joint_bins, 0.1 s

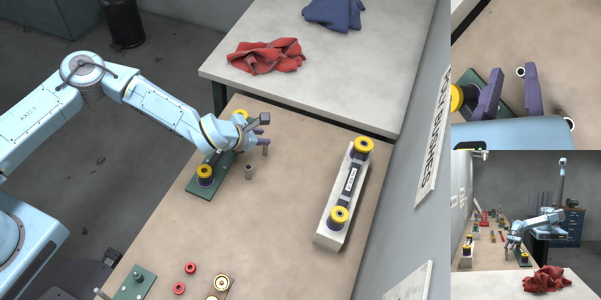R joints 2 83 -74 91 125 58 83, 615 -464 89, 63 -52 -58, -64 -77 -1, 29. Torso joints 478. Camera 58 -659 843, 51 30 -80, 46 -89 -4

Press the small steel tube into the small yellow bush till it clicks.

129 130 129 125 131 126 128 104 128
